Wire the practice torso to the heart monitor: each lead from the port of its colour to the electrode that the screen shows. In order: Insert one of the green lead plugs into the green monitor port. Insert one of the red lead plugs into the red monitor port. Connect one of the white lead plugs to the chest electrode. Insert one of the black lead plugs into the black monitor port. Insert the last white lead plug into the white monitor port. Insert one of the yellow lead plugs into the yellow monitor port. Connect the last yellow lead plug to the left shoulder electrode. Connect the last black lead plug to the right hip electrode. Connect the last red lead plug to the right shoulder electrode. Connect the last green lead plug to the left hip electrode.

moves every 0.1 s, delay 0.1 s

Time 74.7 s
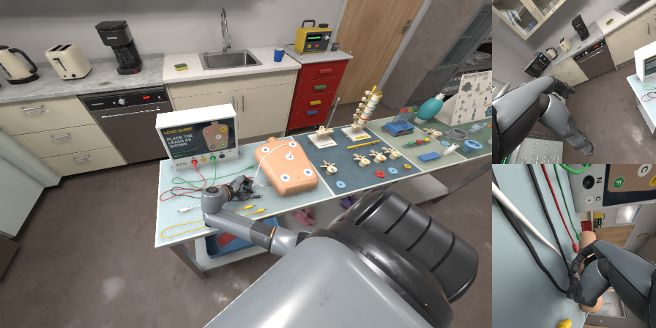C547 R505663359572569506509482598001t517532608i525556609m506544575r487540567e544624285 L371516283500600500558500419096t517513622i529394623m506393625r482393621e383524191 E464547

R501502500t502511496i499490495m500500497r500500497
Rt502511495i499490494m500500497r500500497
R501503500t503513494i499488493m500500497r500500497
Rt503514494i499487492m500500497r500500497
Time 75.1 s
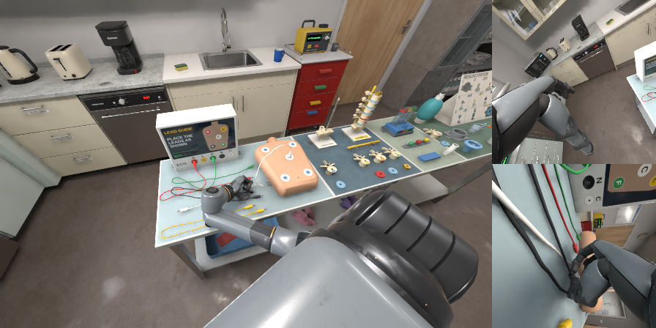C547 R505664359572570506509482598000t516533608i525556609m506544571r487540563e544624285 L371516283500600500558500419096t517513622i529394623m506393625r482393621e383524191 E464547

Rt503515493i499486491m500500497r500500497
R501503500m500500497r500500497
Rm500500497
Rm500500497r500501498
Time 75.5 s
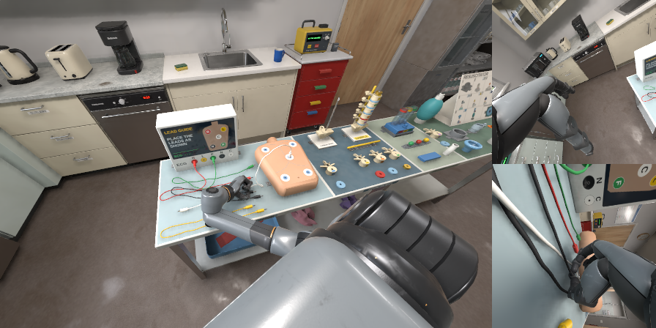C547 R505664359572570506509482598000t516533607i525556609m506544567r487540559e544624285 L371516283500600500558500419096t517513622i529394623m506393625r482393621e383524191 E464547

hold
hold
Rm500501499r500501499
hold
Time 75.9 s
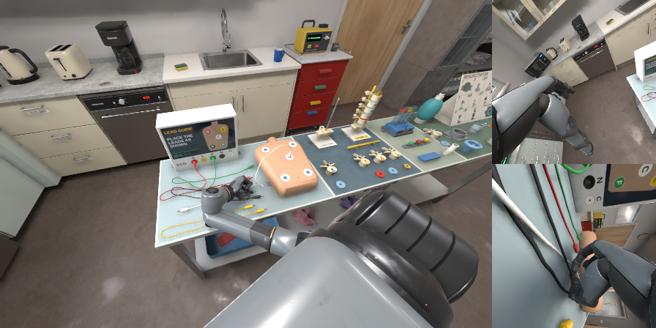C547 R505664359572570506509482598000t514533608i525555609m506544564r487541557e544624285 L371516283500600500558500419096t517513622i529394623m506393625r482393621e383524191 E464547

hold
hold
hold
hold
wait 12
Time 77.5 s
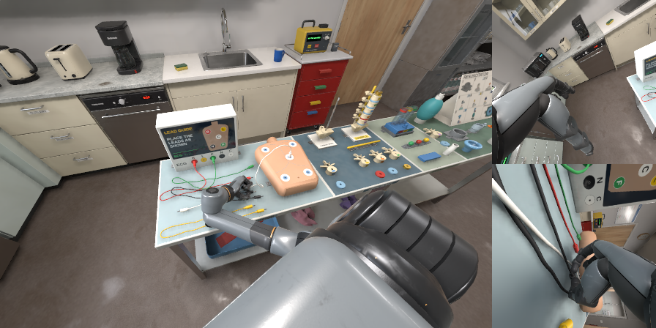C547 R505664359572570506509482598000t514533608i525555609m506545563r487542557e544624285 L371516283500600500558500419096t517513622i529394623m506393625r482393621e383524191 E464547

hold
hold
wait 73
R500500500
R500498500t506520489i499481487r500501500
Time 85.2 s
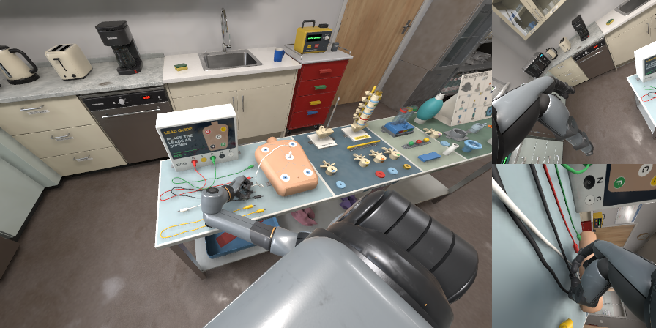C547 R505664359572570506509482598000t514533608i525555609m506545563r487542557e544624285 L371516283500600500558500419096t517513622i529394623m506393625r482393621e383524191 E464547

R499495500500499500500i499482488
R496489500500495500500t505516492i499485491m500501499r500501499
R493485501500491500500t504512495i499489494
R491484503500487500500
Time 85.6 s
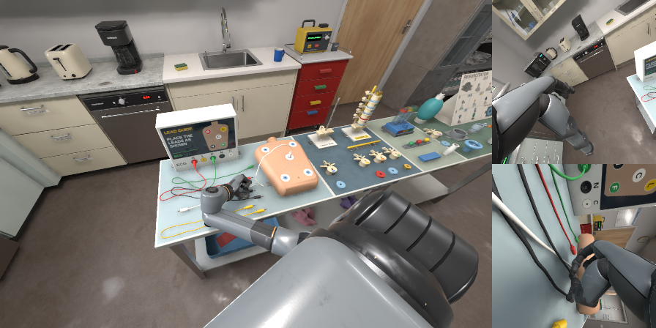C548 R503661359571570510504483598001t514533608i525555610m506545563r486543556e545624285 L371516283500600500558500419096t517513622i529394623m506393625r482393621e383524191 E464547

R489485505500483500500
R488485506500481501500i499489493
R488486505500481501500t504513493i499488492m500499501r500500501
R488487507500481501500t505515492i499486491
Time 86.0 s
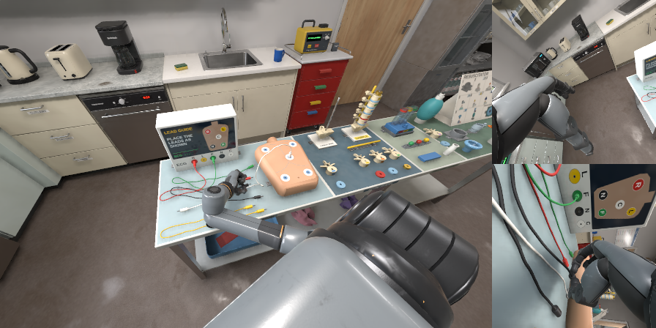C548 R498654362566570527479483596001t514533609i525555610m506546563r486543556e551623286 L371516283500600500558500419096t517513622i529394623m506393625r482393621e383524191 E464547

R487489509500480501500t505517491i499485489
R487492513500480501500t506519490i499483488
R488495516499481501500t506521488i499481486
R488496519500481501500t506523486i498480484e517490515
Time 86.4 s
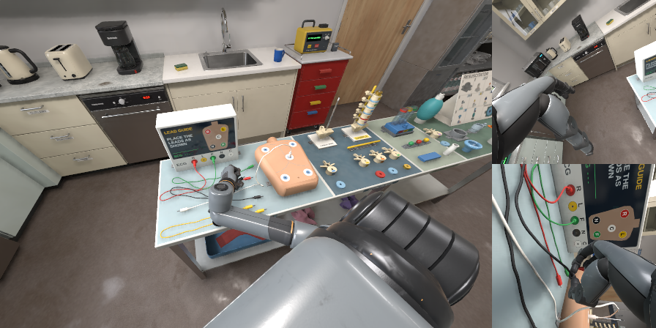C547 R492650367555571544452483586000t514533609i525555610m506545563r486543557e559621289 L371516283500600500558500419096t517513622i529394623m506393625r482393621e383524191 E464547

R487497520500481501500e517488517
R487497519500481501500
R488497519500481501500
R488497519500480501500
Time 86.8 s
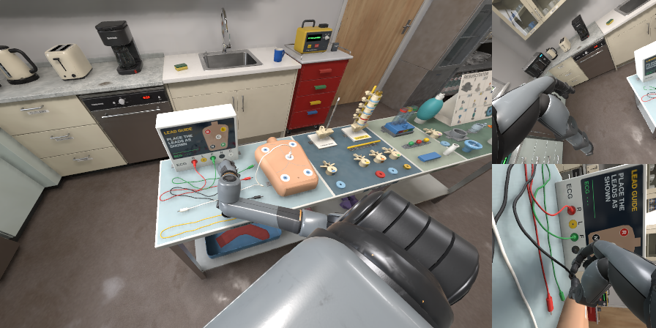C548 R486649376540571558430483570000t514533609i525555610m506545563r486543557e565617295 L371516283500600500558500419096t517513622i529394623m506393625r482393621e383524191 E464547

R488497519499480501500
R487497519499481501500
R487497519500481501500
R489499517500480501500
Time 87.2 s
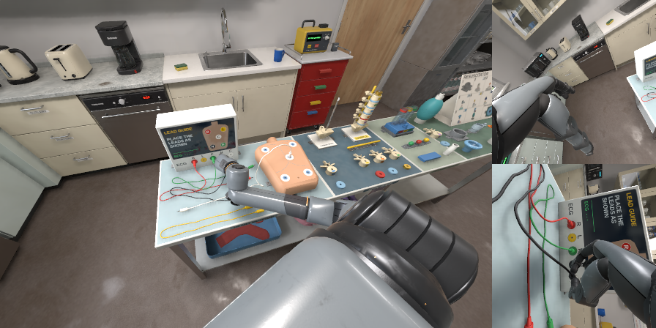C548 R480648384522572566413483547000t514533609i525555610m506545563r486543557e570611302 L371516283500600500558500419096t517513622i529394623m506393625r482393621e383524191 E464547

R491501515499480501500
R493503512499481501500
R496506509500481501500
R497508507500481502500
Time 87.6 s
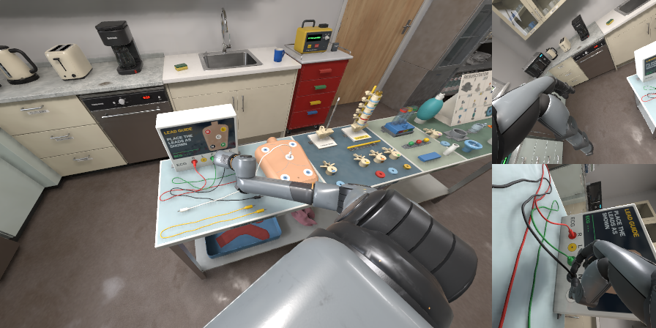C548 R475648391501572569404482521000t514533609i525555610m506545563r486543557e574603310 L371516283500600500558500419096t517513622i529394623m506393625r482393621e383524191 E464547

R497508506499481501500
R497507507499482501500
R497507507499485501500t507521488i499481486
R498505506500491501500t507523486i498480484
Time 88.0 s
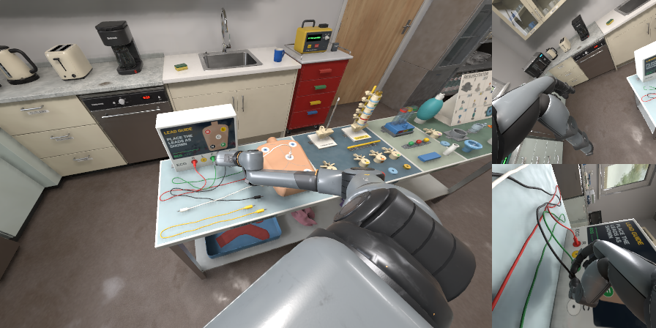C547 R473652393482573566402481494000t514533609i525555610m506545563r486543557e576595317 L371516283500600500558500419096t517513622i529394623m506393625r482393621e383524191 E464547

R499502504500496500500t507521488i499481486
R500501502t506517490i499485489m500501499r500500499
Rt505513494i499489493
R500500501t505512494
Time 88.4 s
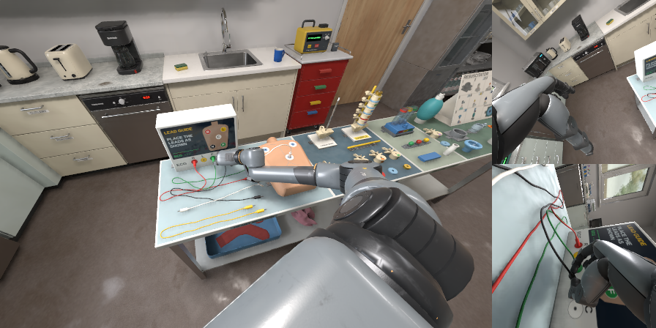C547 R473653395478573565403481488000t514533609i525555610m506545563r486543556e574591321 L371516283500600500558500419096t517513622i529394623m506393625r482393621e383524191 E464547

hold
hold
hold
hold
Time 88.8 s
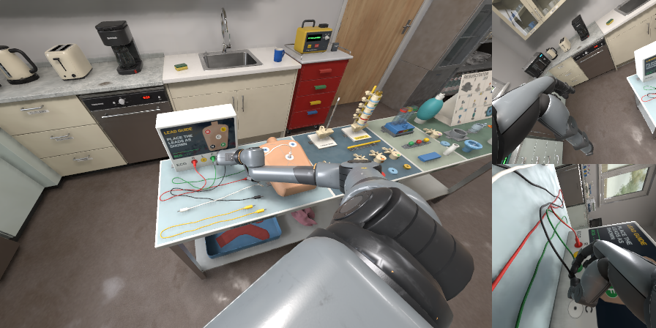C548 R473653395478573565403481488001t515533609i525555610m506546563r486543556e574591321 L371516283500600500558500419096t517513622i529394623m506393625r482393621e383524191 E464547

R499500501499499500500
R498501503498498500500
R497500505
R498500505
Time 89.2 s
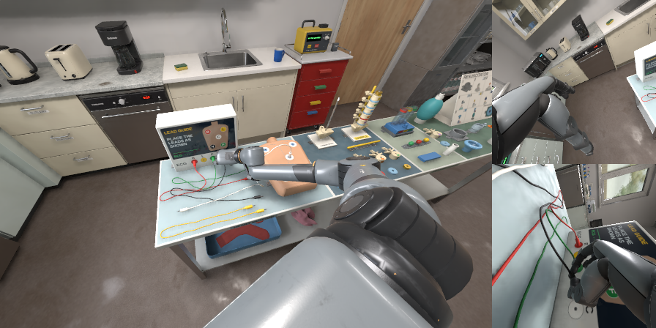C547 R472653396477574563403481487001t515533609i525555610m506546563r486543556e574590322 L371516283500600500558500419096t517513622i529394623m506393625r482393621e383524191 E464547

R499500505
R499500504
R498500503
R499500503
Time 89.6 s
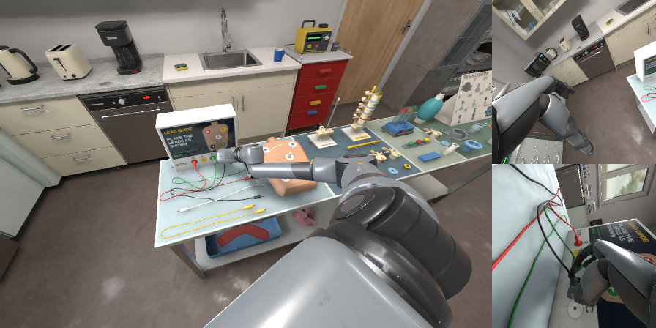C547 R471653398477574563403481487001t516533609i525555610m506546563r486543556e572589324 L371516283500600500558500419096t517513622i529394623m506393625r482393621e383524191 E464547

Rt503515492i499488492m500499501r500500501
Rt503517491i499486491
Rt503519490i499484489
Rt504521488i499482487
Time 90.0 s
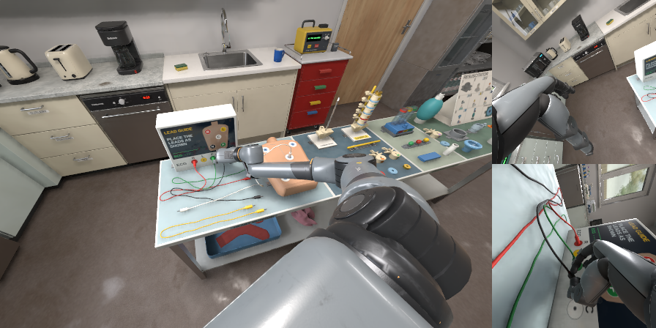C547 R471653398477574563403481487000t516533609i525555610m506545563r486543556e572589324 L371516283500600500558500419096t517513622i529394623m506393625r482393621e383524191 E464547

R499499503t505525484i498478483
R498499505501500500500t505526483i498478482
R498499508
R497500507501500500500t506526483i498477481
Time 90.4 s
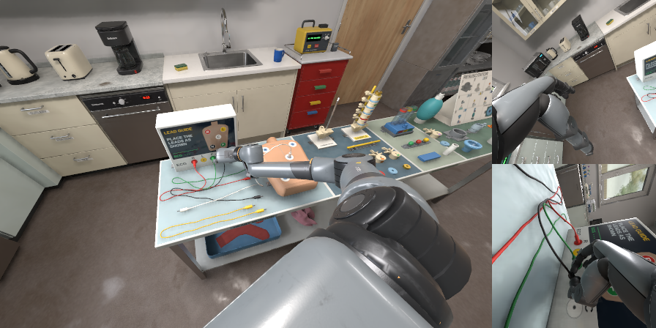C547 R471653399477574564403481487000t514533609i525555610m506545563r486543557e571589324 L371516283500600500558500419096t517513622i529394623m506393625r482393621e383524191 E464547

R498500508502500500500
R498501508502500501500
R499500509502500501500
R498502508i498478483
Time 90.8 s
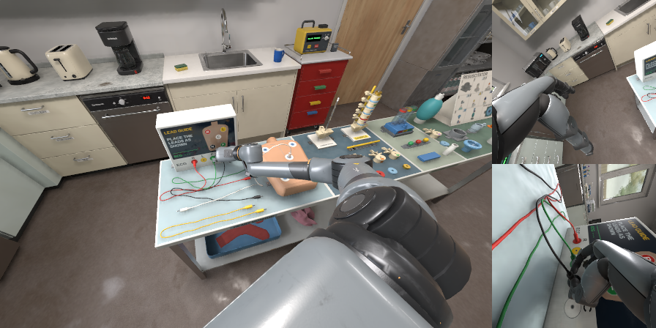C547 R470652402476572565403480487000t514533609i525554609m506545563r486543557e570590325 L371516283499600500558500419096t517513622i529394623m506393625r482393621e383524192 E464547

R499503507t508527482i498479485
R502507508t507518490i499482487
R503505509t507514493
R501501502500500500500t507514494i499483488r500500501 B500500500
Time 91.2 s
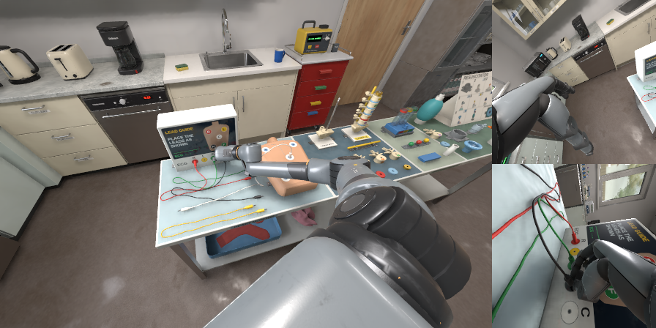C547 R469652402475571566403479486000t514549601i524545604m506545563r486543555e569591325 L371516283500600500558500419096t517513622i529394623m506393625r482393621e384524192 E464547

Rt507514493i499483487
Rt507514493i499484486
Rt507513492
Rt507513492i499486487
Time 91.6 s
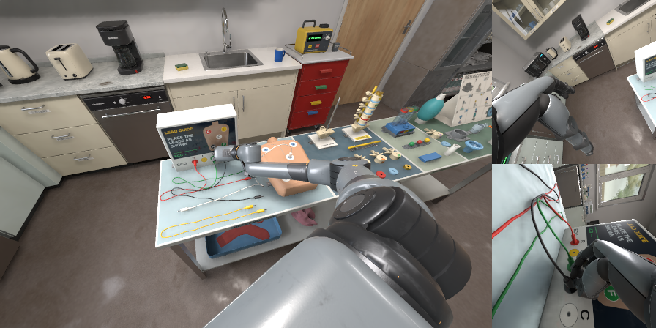C547 R468652401474570566403479485000t514552602i524542604m506545563r486543556e569592324 L371516283500600500558500419096t517513622i529394623m506393625r482393621e383524191 E464547

Rt506512492i499487488
Rt505508495i500490492m500501498r500501498
Rt504504498i500493495m500501497
Rt503499500i500497498r500501498
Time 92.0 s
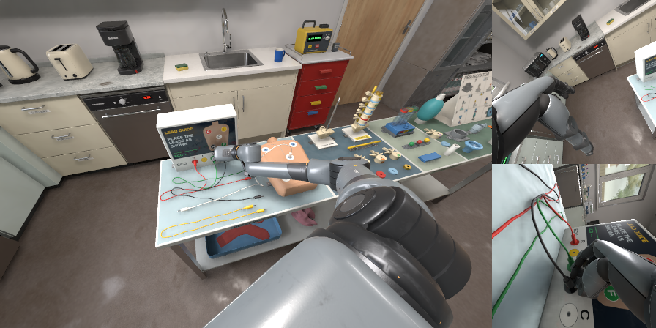C547 R468652402474570566403479485000t514553602i524542604m506545562r486543555e569592324 L371516283500600500558500419096t517513622i529394623m506393625r482393621e383524191 E464547

Rt501496502i500501501m500501498r500501498
Rt501492503i501504502r500501499
Rm500499503r500500502
Rt500494503m500498505r500499504
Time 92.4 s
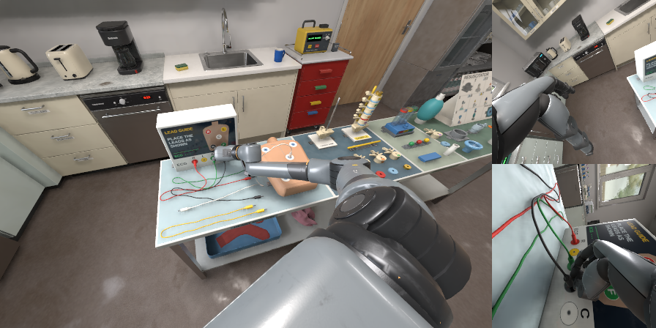C547 R469652402475571566403479485000t513549603i524545606m506546560r486543554e569591324 L371516283500600500558500419096t517513622i529394623m506393625r482393621e383524191 E464547

Ri500503501m500498506r500499505
Rm500499505r500499505
Rt500494502
Ri500502501m500500502r500500503
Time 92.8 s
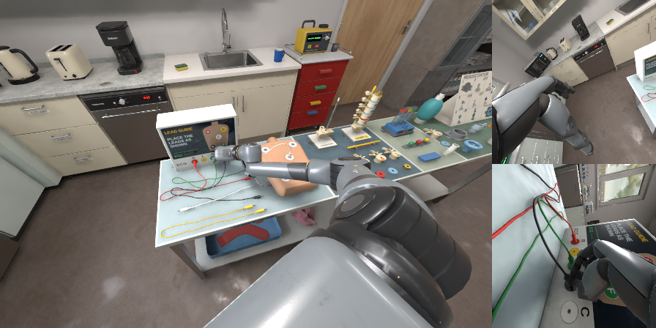C547 R469652402475570566403479485000t513548603i524546607m506544567r487541558e569592324 L371516283500600500558500419096t517513622i529394623m506393625r482393621e383524192 E464547

Ri500502501
Rt500495502i500502501r500500502
Rt500495502i500503501
hold
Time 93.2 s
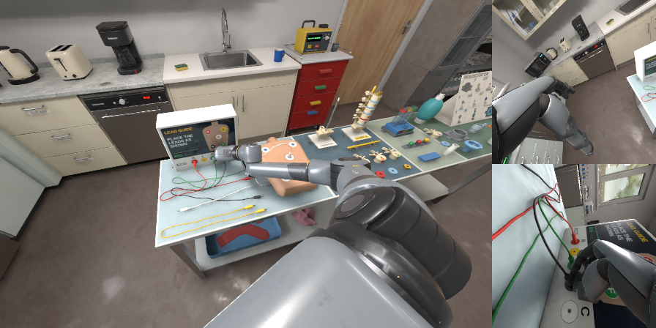C547 R469652402475570566403479485000t512546603i524547607m506544568r487541560e569592324 L371516283500600500558500419096t517513622i529394623m506393625r482393621e383524192 E464547

hold
Rt500497501i500504501m500500501r500500502
R500501502t501500500i500502500
R499498501t502509494i500493494
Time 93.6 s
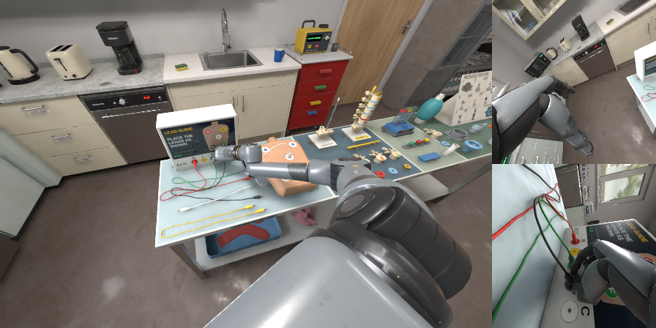C547 R469652402475570567403479485000t512542605i524551608m506544569r487540561e569592324 L371516283500600500558500419096t517513622i529394623m506393625r482393621e383524192 E464547

R498495500t503511494i499490493r500501501
R499493499t501501498i500500498m500500502r500500502
R501494498t498487503i501513503
R503497497t497481505i502519505m500501503r500500502
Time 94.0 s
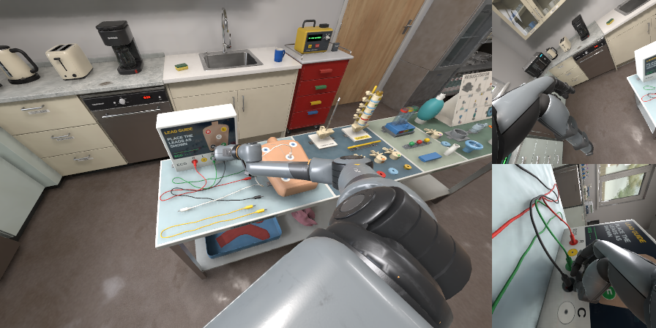C548 R469650401475571566403479486000t512545602i524549606m506544570r487541562e570591324 L371516283500600500558500419096t517513622i529394623m506393625r482393621e383524191 E464547

R505500496500501500500t501483504m500500504r500500504
R507501495500502500500t503491502i501507501
R508501495501503499500t504498501i500501500
R509501495501503499500i500499500m500500501
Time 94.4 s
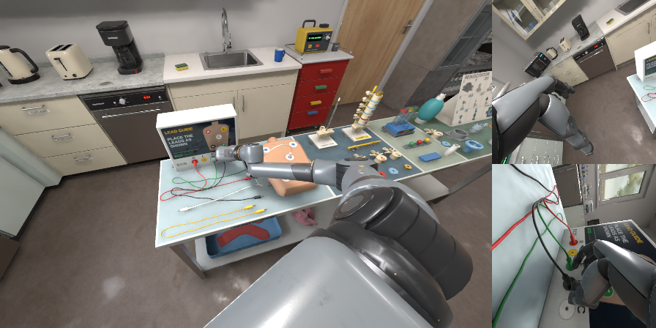C548 R471650399477571567403480487011t513527606i526566610m506544574r487540566e572591322 L371516283500600500558500419096t517513622i529394623m506393625r482393621e383524191 E464547

R508503495501502500500t502501501
R505505496i500499500
R502507498500501500500t501501500i500499499
R500507500t501501500
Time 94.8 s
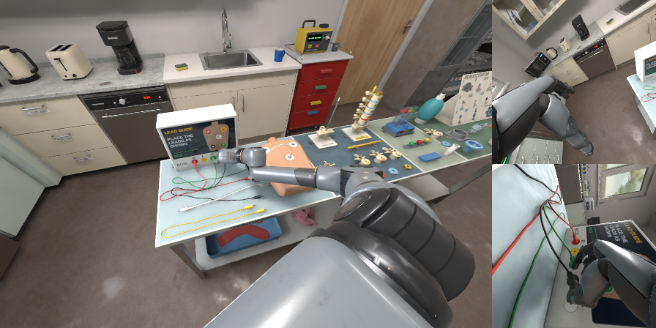C547 R474651397478570568403480490009t515528607i526565610m506544575r487540567e575594319 L371516283500600500558500419096t517513622i529394623m506393625r482393621e383524191 E464547

R499507500i500499500
R499506500i500499500
R500504500t501501500i500499500
hold
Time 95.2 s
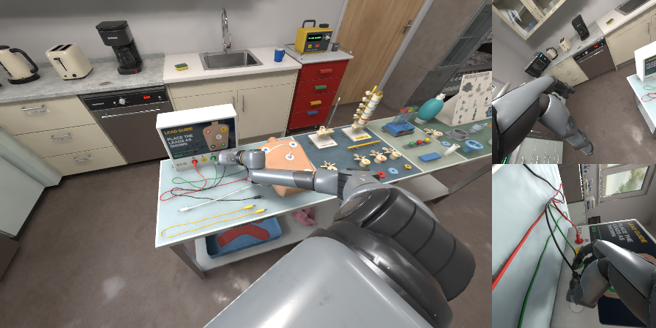C548 R474654397479570568402480490008t516529607i525564609m506544575r487540567e574596318 L371516283500600500558500419096t517513622i529394623m506393625r482393621e383524191 E464547

hold
R499500499
R497500498501500500500
R496500497
R497500498
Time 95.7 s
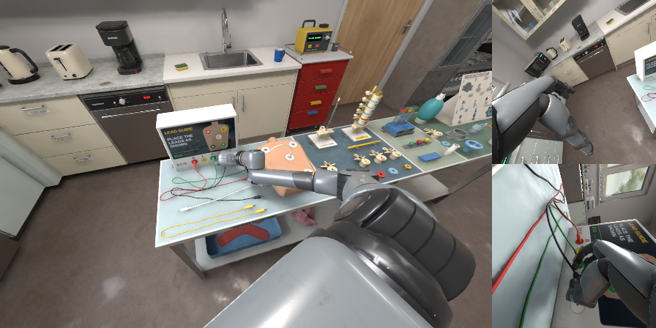C548 R473654397479570569402480490007t517530607i525563609m506544575r487540567e573597317 L371516283500600500558500419096t517513622i529394623m506393625r482393621e383524191 E464547

R498500499
hold
hold
Rt501501500i500497500
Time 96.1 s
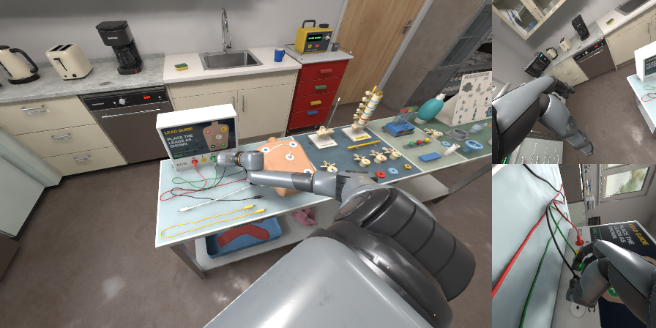C548 R473654397479569569402480490007t517530607i525563609m506544575r487540567e573597317 L371516283500600500558500419096t517513622i529394623m506393625r482393621e383524191 E464547

Rt500503501i499495500
Rt500503500i499495500
Rt500503500i500495500
Rt500503500i499495500
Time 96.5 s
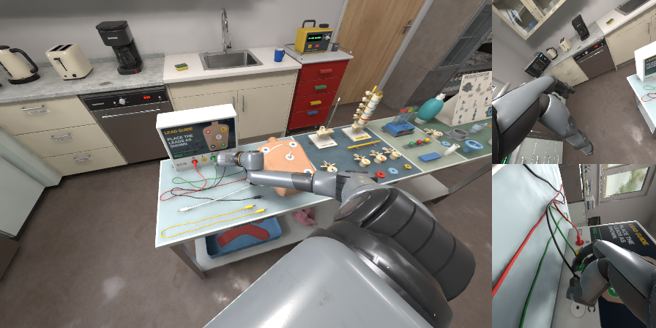C547 R473654397479569569402480490002t517532608i525558609m506544575r487540567e573597317 L371516283500600500558500419096t517513622i529394623m506393625r482393621e383524191 E464547

Rt500503500i499495500
Rt500504500i499495500
Rt500499500i500498500
Rt501503498i500497498m500500499r500500499
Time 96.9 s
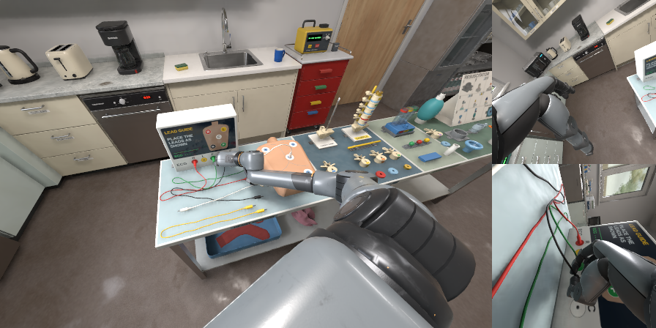C547 R473654397479569569402480490000t517534608i524553610m506544575r487540567e573597317 L371516283500600500558500419096t517513622i529394623m506393625r482393621e383524191 E464547

Rt501506497i500494496m500500497r500500497
hold
Rm500500497r500500497
Rm500500497r500500497
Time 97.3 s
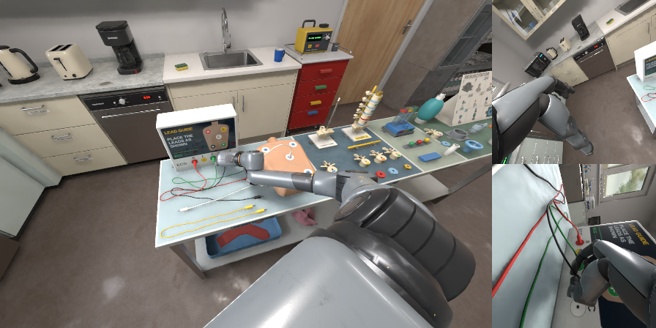C548 R473654397479569569402480490000t517534608i524551609m506544572r487540564e573597317 L371516283500600500558500419096t517513622i529394623m506393625r482393621e383524191 E464547

Rm500500497r500500497
Rm500500497r500500497
hold
Rm500500497r500501497
hold
R499499499m500500497r500501498
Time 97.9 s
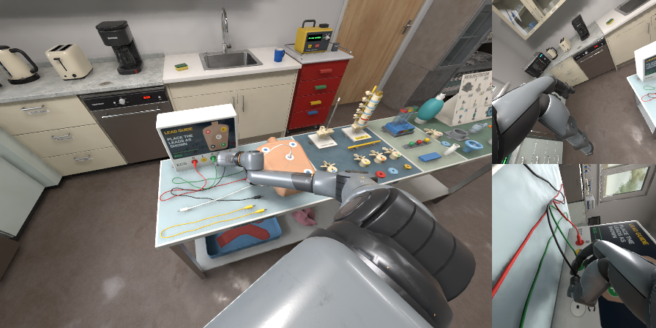C548 R473654397479569569402480490000t517534608i524551609m506544566r487541558e573597317 L371516283500600500558500419096t517513622i529394623m506393625r482393621e383524191 E464547

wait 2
Rm500501499r500501499
hold
R499500501t502509496i500494496r500501500
R497501504t502511495i500492495
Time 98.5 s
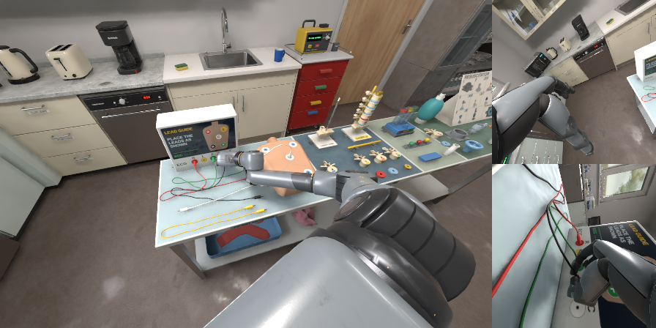C548 R472654397479569569402480490000t517534608i524551609m506545564r486543556e573597317 L371516283500600500558500419096t517513622i529394623m506393625r482393621e383524191 E464547

R496501507
R497499508t501508497i500495498
R497497508t500508498i500494497
R497498510
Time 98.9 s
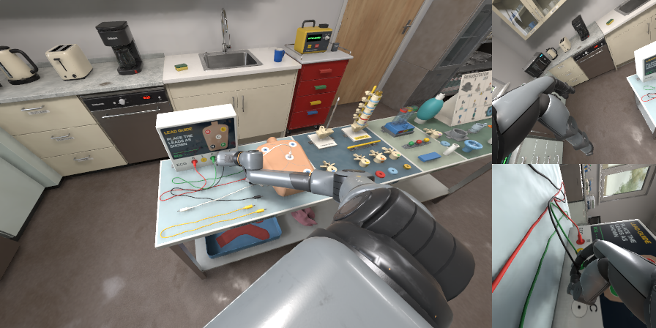C547 R472655398479570569402480490000t519538606i524548607m506545564r486543557e571598318 L371516283499600500558500419096t517513622i529394623m506393625r482393621e383524192 E464547

R497498511
R497498512
R497498513
R496497511t500509497i499493496
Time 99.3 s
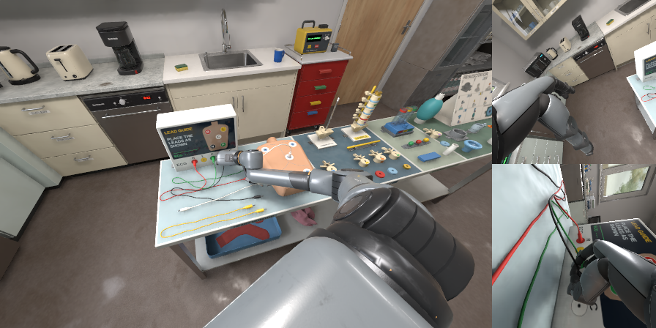C547 R472656400479569569402480490000t518538607i524548608m506545564r486543557e570597319 L371515283499600500558500419096t517513622i529394623m506393625r482393621e383524192 E464547

Rt501510496i499492495
hold
Ri499492494
Rt502511495
